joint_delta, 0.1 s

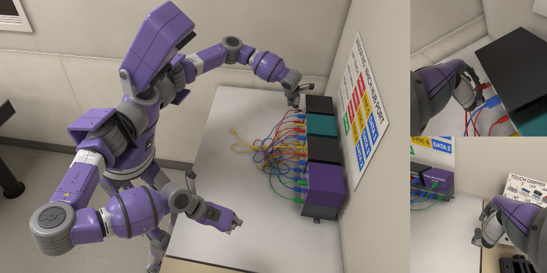R joints 132 75 -117 132 -120 45 -107, 447 -179 193, 2 34 -94, 100 6 5, 12, tips 17 28 107, 17 66 108, 7 43 74, -10 40 66. L joints 115 73 -108 82 68 -77 122, 487 540 107, 24 -19 -95, 22 -94 25, 0, tips 19 -35 106, 21 -56 108, 7 -45 63, -11 -43 55. Torso joints 469. Base. Camera 640 -649 1041, -34 64 -69, 89 45 -3

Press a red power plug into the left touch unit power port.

R500500500499500500500501t500500500i500500500m500500500r500500500 L497491502487502503497501t501490496i500510494m500500500r500500500 B500500500
